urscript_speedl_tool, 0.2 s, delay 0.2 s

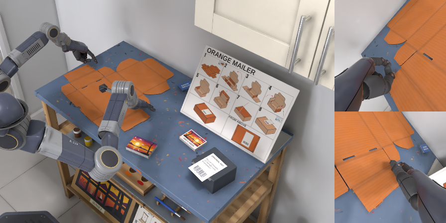R -136 1226 1275, -7 98 -16, 43 17 89, 30, tips 55 104 75, 27 144 97, 4 154 102, -18 145 98, -40 120 88. L -393 1225 1653, 0 100 0, -87 0 -50, 0, tips 33 -78 94, 29 -110 122, 6 -40 64, -10 -37 59, -22 -38 54. Base. Camera 2039, 0 68 74, 100 0 0

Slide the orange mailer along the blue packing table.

speedl(in_tool([0.003, 0.001, 0.051, 0.00, 0.00, 0.00]), a=5) # right
rq_move(175) # right
set_thumb([0.000, 0.000, 0.000]) # right
set_index([0.000, 0.000, 0.000]) # right
set_middle([0.000, 0.000, 0.000]) # right
set_ring([0.000, 0.000, 0.000]) # right
set_little([0.000, 0.000, 0.000]) # right
speedl(in_tool([-0.002, 0.005, 0.050, 0.00, 0.00, 0.00]), a=5) # left
rq_move(255) # left
set_thumb([0.000, 0.000, 0.000]) # left
set_index([0.000, 0.000, 0.000]) # left
set_middle([0.000, 0.000, 0.000]) # left
set_ring([0.000, 0.000, 0.000]) # left
set_little([0.000, 0.000, 0.000]) # left
set_base([0.000, 0.000, 0.00])
